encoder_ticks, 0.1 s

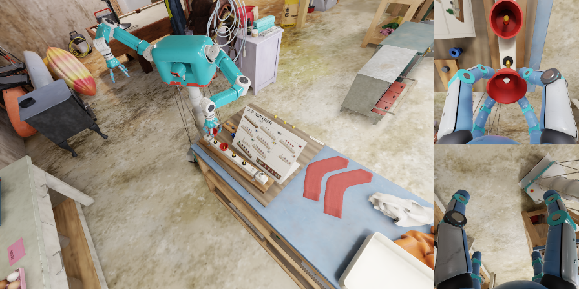R joints -5 127 24 118 131 -84 -54, 310 -374 1236, 1 1 -100, 1 100 1, 126, tips 0 -73 123, 72 0 123, 0 72 123, -72 0 123. L joints 49 57 -37 87 -108 100 46, 501 374 1008, 0 0 -100, 97 25 0, 51, tips 0 32 123, 32 0 123, 0 -33 123, -33 0 123. Torso joints 540. Base. Camera 1193 757 1849, -55 -30 -78, -32 94 -14
1991,3497,2318,3395,3533,1087,1431,126,0,-73,123,72,0,123,0,72,123,-72,0,123,2608,2691,1627,3041,817,3189,2572,51,0,32,123,32,0,123,0,-33,123,-33,0,123,540,0,0,2048

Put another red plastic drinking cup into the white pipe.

1991,3497,2318,3395,3533,1087,1431,126,0,-73,123,72,0,123,0,72,123,-72,0,123,2603,2682,1619,3021,805,3171,2559,37,0,27,121,24,0,121,0,-26,121,-25,0,121,540,0,0,2048
